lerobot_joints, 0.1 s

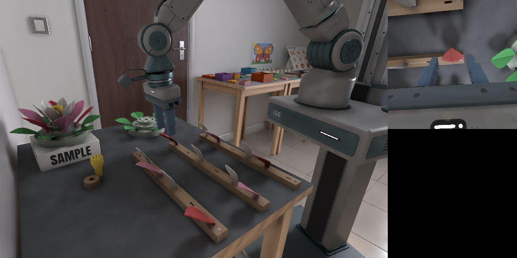R joints 8 41 3 100 -6 45 -17, 560 -56 858, -10 -3 -99, 27 -96 0, 47. Torso joints 513. Base. Camera 700 497 1080, -35 -86 -37, -93 36 2
{"j1.pos": 7.6, "j2.pos": 40.6, "j3.pos": 3.1, "j4.pos": 100.4, "j5.pos": -6.0, "j6.pos": 45.1, "j7.pos": -16.6, "grip.pos": 43, "t1.pos": 513.5, "forward.pos": 0.0, "left.pos": 0.0, "turn_left.pos": 0.0}

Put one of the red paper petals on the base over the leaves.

{"j1.pos": 7.7, "j2.pos": 41.7, "j3.pos": 2.9, "j4.pos": 100.5, "j5.pos": -6.2, "j6.pos": 43.8, "j7.pos": -16.6, "grip.pos": 43, "t1.pos": 513.5, "forward.pos": 0.0, "left.pos": 0.0, "turn_left.pos": 0.0}
